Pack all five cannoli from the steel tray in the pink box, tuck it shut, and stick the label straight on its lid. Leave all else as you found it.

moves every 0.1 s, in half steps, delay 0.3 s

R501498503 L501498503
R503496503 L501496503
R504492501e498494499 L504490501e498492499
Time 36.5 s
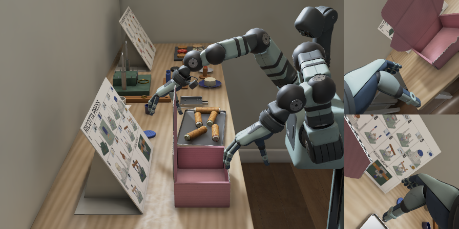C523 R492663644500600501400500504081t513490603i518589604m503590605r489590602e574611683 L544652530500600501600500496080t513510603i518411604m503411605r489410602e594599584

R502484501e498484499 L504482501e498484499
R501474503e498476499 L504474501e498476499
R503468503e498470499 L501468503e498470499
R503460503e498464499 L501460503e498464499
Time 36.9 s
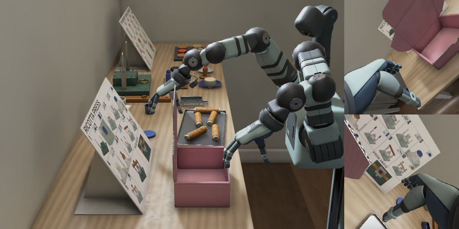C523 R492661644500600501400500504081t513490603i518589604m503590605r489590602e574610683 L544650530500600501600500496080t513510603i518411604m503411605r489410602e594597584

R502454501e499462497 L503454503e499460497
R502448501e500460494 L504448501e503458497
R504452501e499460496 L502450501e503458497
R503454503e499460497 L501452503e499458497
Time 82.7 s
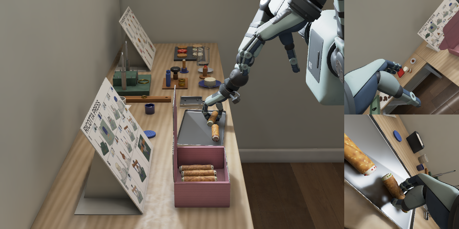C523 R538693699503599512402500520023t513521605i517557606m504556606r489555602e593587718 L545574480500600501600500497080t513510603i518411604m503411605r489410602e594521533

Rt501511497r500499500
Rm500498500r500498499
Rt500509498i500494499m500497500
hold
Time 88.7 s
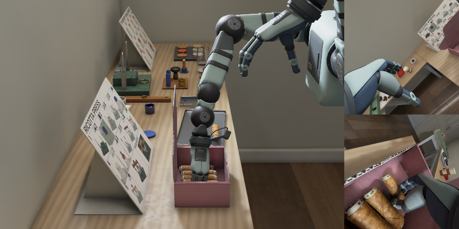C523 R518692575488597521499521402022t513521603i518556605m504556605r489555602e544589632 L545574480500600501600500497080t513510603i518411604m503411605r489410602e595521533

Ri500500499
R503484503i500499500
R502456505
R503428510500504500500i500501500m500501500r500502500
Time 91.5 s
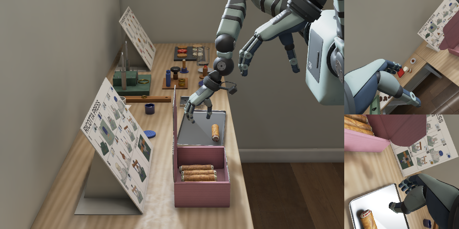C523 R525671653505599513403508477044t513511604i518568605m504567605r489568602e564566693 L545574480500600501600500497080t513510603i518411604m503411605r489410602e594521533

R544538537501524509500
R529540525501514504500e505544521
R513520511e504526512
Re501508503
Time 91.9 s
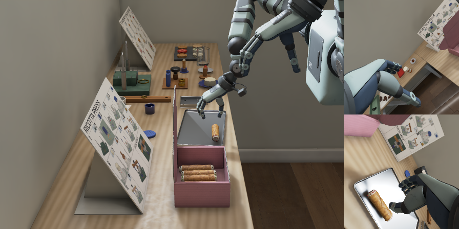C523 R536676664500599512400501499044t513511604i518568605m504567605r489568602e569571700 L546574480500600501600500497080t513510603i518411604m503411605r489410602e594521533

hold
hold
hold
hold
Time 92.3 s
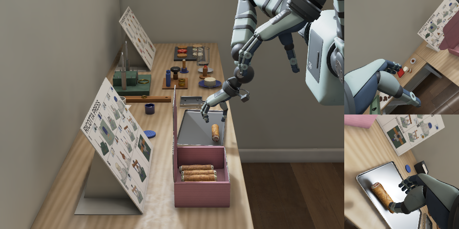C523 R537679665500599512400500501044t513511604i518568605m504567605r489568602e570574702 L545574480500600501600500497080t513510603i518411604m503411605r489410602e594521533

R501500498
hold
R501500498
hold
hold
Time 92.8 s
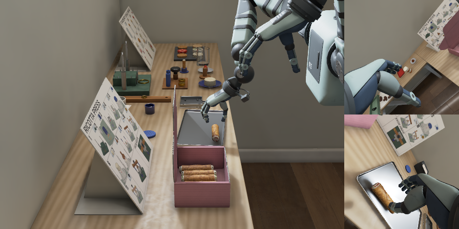C523 R537679665500599512400500501044t513511604i518568605m504567605r489568602e569574702 L545574480500600501600500497080t513510603i518411604m503411605r489410602e595521533

R506526506
R508552513
R506552513
R504540508499498502500
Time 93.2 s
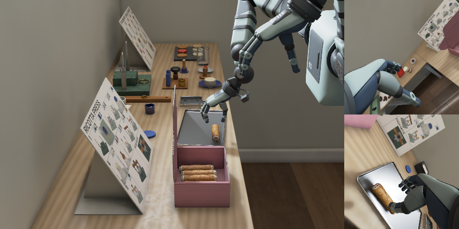C523 R537679664500599512400500501044t513511604i518568605m504567605r489568602e569576702 L545574480500600501600500497080t513510603i518411604m503411605r489410602e595521533

R504530501
R504522499
R503512499
hold
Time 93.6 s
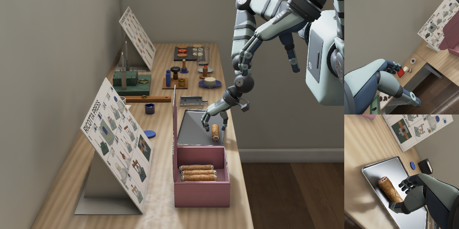C523 R538690667500599512400500501044t513511604i518568605m504567605r489568602e568584703 L545574480500600501600500497080t513510603i518411604m503411605r489410602e595521533

hold
Ri500498500m500498500r500498500
Ri500495500m500495500r500495500
Ri500491500m500492500r500492500
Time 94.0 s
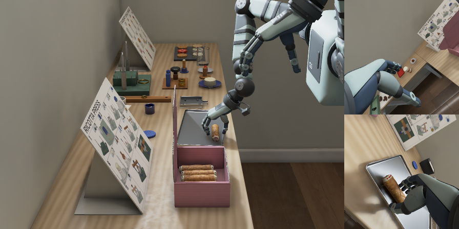C523 R538692666500599512400500501045t511510604i518568605m504567605r489568602e567585703 L546574480500600501600500497080t513510603i518411604m503411605r489410602e594521533

Ri500490500m500490500r500490500
Ri500489500m500489500r500489500
Rt501505500i500502500m500502500r500497500
Rt502509500i499503500m500504500
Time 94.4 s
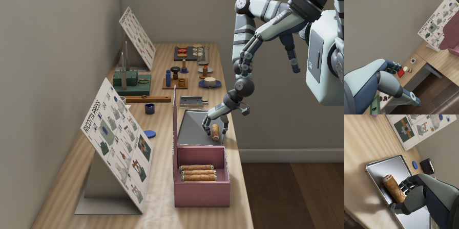C523 R538692666500599512400500501038t511510604i518561605m504561605r489561602e567585703 L545574480500600501600500497080t513510603i518411604m503411605r489410602e594521533

Rt502513499i499501499m500503499
hold
hold
hold
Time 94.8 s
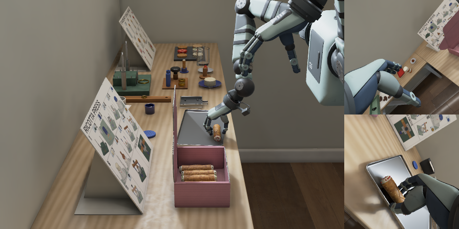C523 R538692666500599512400500501035t511511604i518559605m504559605r489556602e567585703 L546574480500600501600500497080t513510603i518411604m503411605r489410602e594521533

hold
hold
hold
hold
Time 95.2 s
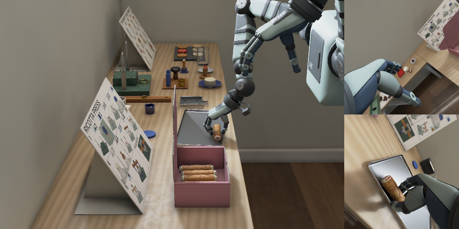C523 R539692666501599512400500501030t512515604i517557604m504558604r489557602e567585703 L546574480500600501600500497080t513510603i518411604m503411605r489410602e594521533

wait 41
R496484501e510494508
R495464496501496503500
R494448481502486501500t501508499i500495500m500496500r500498500
R493440466500478500500t500506499m500495500r500495500
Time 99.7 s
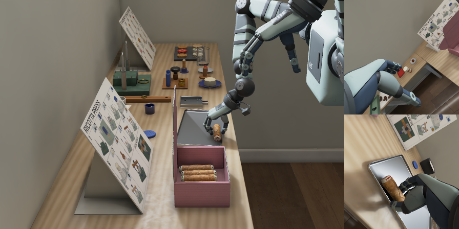C523 R539692667501599512400501501028t512517604i517557604m504558604r489557602e568585703 L546574480500600501600500497080t513510603i518411604m503411605r489410602e594521533

R489450454500470500500t500505500i500495500r500496500
R485468448502466501500t499496502i501502501m500500501r500498500
R484480443500464500500t499499502i501500501m500498501r500499500
R484484443501464498500t500497501i500502501m500501501
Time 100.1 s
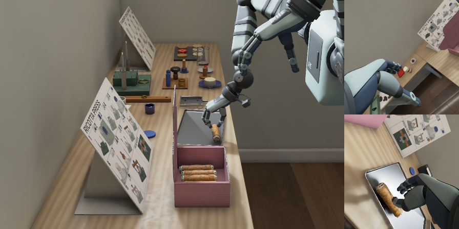C523 R536681661498599512401500488015t513526603i517553604m504554604r489553602e570576703 L545574480500600501600500497080t513510603i518411604m503411605r489410602e594521533

R485484441501464498500t500504499i500497499m500498499e479490475
R489482436500464500500t500502500i500499500m500498500
R493478432500464500500t500502500i500499500m500499500
R495476426499464497500t500505499i500498500m500499500
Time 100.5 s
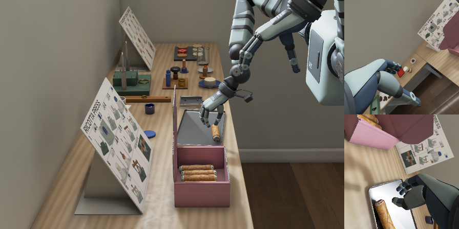C523 R532676649495599512408500462017t513524604i518553605m504554606r489552602e565572697 L545574480500600501600500497080t513510603i518411604m503411605r489410602e594521533

R497474418499466497500t500500501i500499500
R500472413499466497500t500501500i500499500m500499500
R499474408501464498500t500498500i500501500
R496478405501464498500t500499500
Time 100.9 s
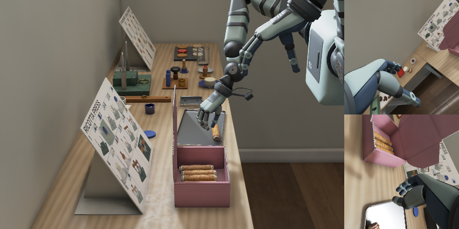C523 R530672634493599511422501438010t513529604i518551605m504552605r489552602e559568688 L545574480500600501600500497080t513510603i518411604m503411605r489410602e594521533

R491484406499464497500
R487486406498464499500e475504440
R484490407497464501500e477510441
R484492409497464501500e478512437
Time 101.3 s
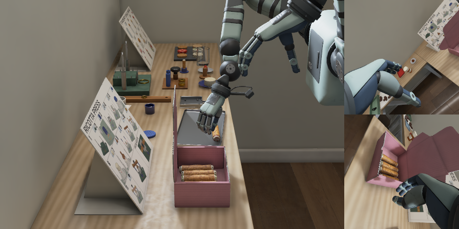C523 R529667613492599509441503419012t513527604i518552605m504551605r489552602e553564673 L545574480500600501600500497080t513510603i518411604m503411605r489410602e594521533

R482492408499464502500e481514436
R479496410499466502500
R481510412497466501500
R480528414497466501500
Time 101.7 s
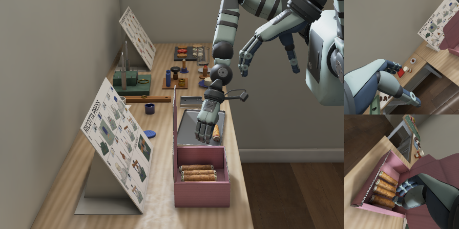C523 R525665593490599506466502406012t513527604i518552605m504551605r489552602e548566659 L545574480500600501600500497080t513510603i518411604m503411605r489410602e594521533

R483554428497470501500
R487574447497476503500
R493582468497486501500
R495578483499494502500
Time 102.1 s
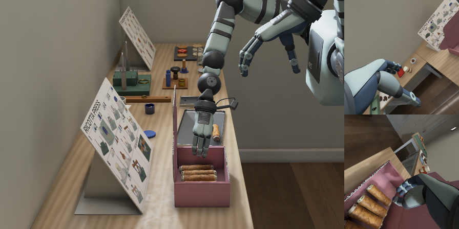C523 R520670573488599502491501400012t513527604i518552605m504551605r489552602e545576643 L545574480500600501600500497080t513510603i518411604m503411605r489410602e595521533

R499564496499496502500
R502548501
R502528507
R503510510
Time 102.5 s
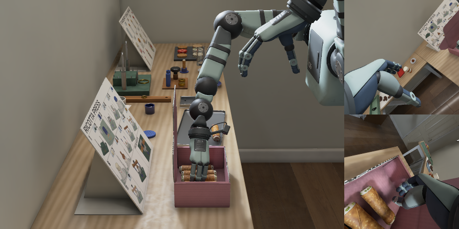C523 R517687566488599500501501400012t513527604i518552605m504551605r489552602e544591635 L545574480500600501600500497080t513510603i518411604m503411605r489410602e595521533

R501500509
hold
hold
hold
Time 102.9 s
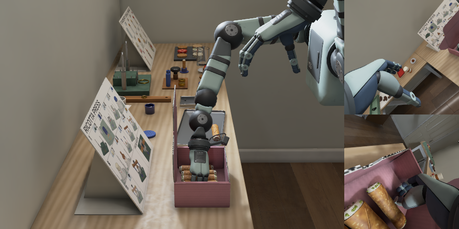C523 R518693567488599500502500400012t513527604i518552605m504551605r489552602e544594635 L545574480500600501600500497080t513510603i518411604m503411605r489410602e595521533

hold
hold
R502500505
hold
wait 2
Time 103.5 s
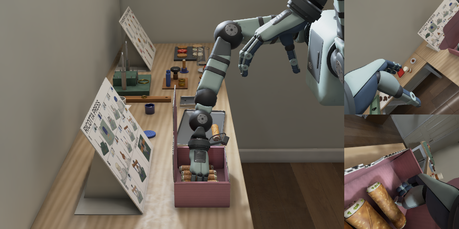C523 R517693567488599500501500400012t513527604i518552605m504551605r489552602e544594636 L545574480500600501600500497080t513510603i518411604m503411605r489410602e595521533

R503466503e498478512
R504432506500502500500
R506412513500508500500
R509402522502514501500t500498500i500502500m500503500r500502500
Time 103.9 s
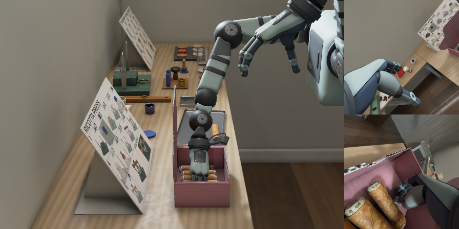C523 R518692568488599500501500400012t513527604i518552605m504551605r489552602e543592637 L545574480500600501600500497080t513510603i518411604m503411605r489410602e594521533

R513406541504522499500t500494500i500505500m500506500r500506500
R516424557505528498500t500491500i500508500m500509500r500509500
R517452566505534498500t500489500i500510500m500510500r500510500
R517474570504538499500t500491500i500509500m500509500r500509500e515466548
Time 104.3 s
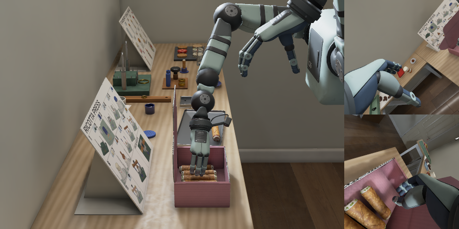C523 R519672571487599502493501400014t512526604i518553605m504553605r489553602e545573644 L545574480500600501600500497080t513510603i518411604m503411605r489410602e594520533

R517488572505538498500
R517494572503538497500
R515496576505538498500
R515496578506536496500
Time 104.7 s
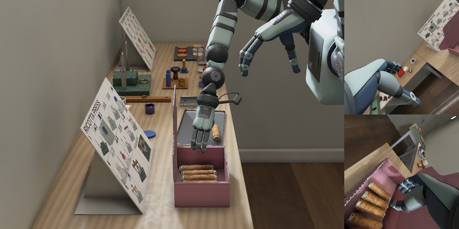C523 R522663586490599509468505406037t512515604i518564605m504564605r489565602e548564655 L545574480500600501600500497080t513510603i518411604m503411605r489410602e594521533

R515496582504538495500
R514500584504538495500
R512504591504538495500
R509504594502536494500e520498556
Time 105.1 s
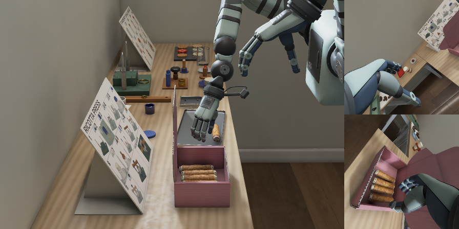C523 R525662602496599514442509419040t512513604i518565605m504566605r489566602e552559663 L545574480500600501600500497080t513510603i518411604m503411605r489410602e594521533

R510508595501536496500e523504561
R512512596501538496500
R514514596501538496500
R518514598501538498500
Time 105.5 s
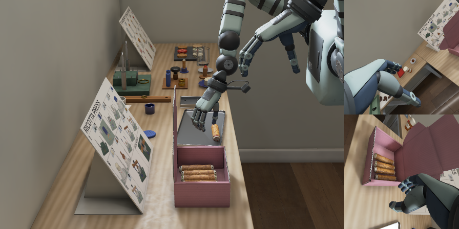C523 R528663622504599516422513439040t512513604i518565605m504566605r489566602e557558675 L545574480500600501600500497080t513510603i518411604m503411605r489410602e594521533

R521516595502536501500
R522520593504536501500
R524524592504538501500
R526530588504536501500e525530547
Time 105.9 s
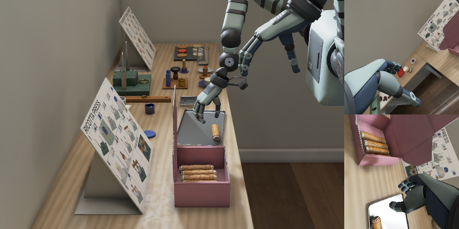C523 R531666643510599514408515464040t512513604i518565605m504566605r489566602e563560688 L545574480500600501600500497080t513510603i518411604m503411605r489410602e595521533

R520544573504530501500e515540541
R515552554502522501500e502542524
R509534529
R504510508
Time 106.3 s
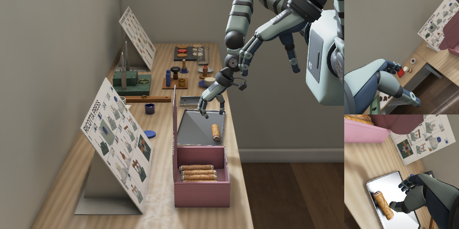C523 R536671660513598513402515487040t512513604i518565605m504566605r489566602e568563696 L545574480500600501600500497080t513510603i518411604m503411605r489410602e594521533

hold
hold
hold
hold
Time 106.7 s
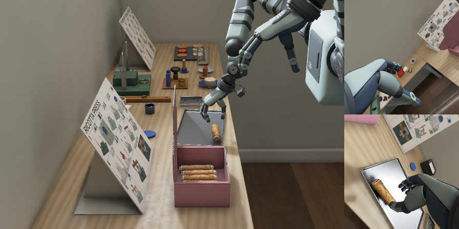C523 R538679667514598512401515497040t512513604i518565605m504566605r489566602e569569699 L545574480500600501600500497080t513510603i518411604m503411605r489410602e594521533

R501498498
hold
R501500498
hold
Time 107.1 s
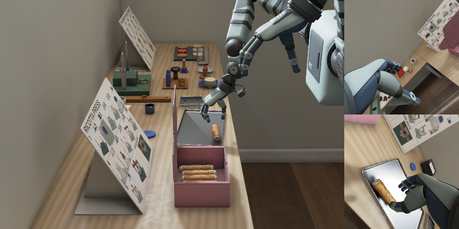C523 R538678667514598513401514497040t512513604i518565605m504566605r489566602e569569699 L545574480500600501600500497080t513510603i518411604m503411605r489410602e595521533

hold
hold
R502526501
R501552498
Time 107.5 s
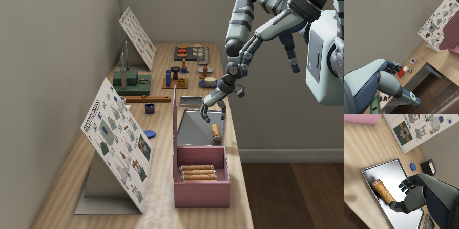C523 R537679666514598513401515497040t512513604i518565605m504566605r489566602e568569699 L545574480500600501600500497080t513510603i518411604m503411605r489410602e594521533

R501552498500502500500
R500540500
R502530501
R503522499
